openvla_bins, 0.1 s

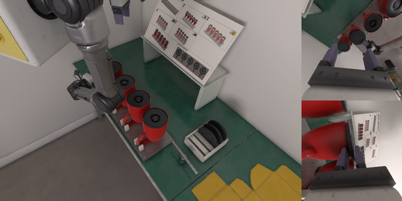R -279 -152 1056, 64 -60 49, 0 -63 -78, 20. L -135 -398 888, 0 63 78, -28 74 -61, 71. Base. Camera 1691, 0 -63 -78

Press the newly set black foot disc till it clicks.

126 130 126 128 128 128 53 128 128 128 128 128 128 193 128 128 128
